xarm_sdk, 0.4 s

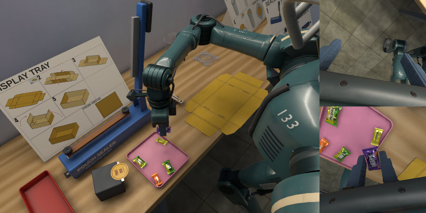R 412 -24 98, 1 0 -100, 27 -96 0, 25. L 348 423 169, 0 0 -100, 0 -100 0, 110. Base. Camera 244 371 630, 28 -65 -71, -95 -30 -9
right.set_servo_cartesian([412.1, -24.1, 97.8, -179.9, -0.5, 15.7])
right.set_gripper_position(196)
left.set_servo_cartesian([348.3, 423.0, 168.7, 179.9, 0.0, 0.0])
left.set_gripper_position(850)
base.move(0.0, 0.0, 0.0)

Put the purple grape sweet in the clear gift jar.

right.set_servo_cartesian([376.2, -115.1, 129.3, -179.9, 0.1, 3.2])
right.set_gripper_position(114)
left.set_servo_cartesian([348.4, 422.9, 168.8, 180.0, 0.0, 0.0])
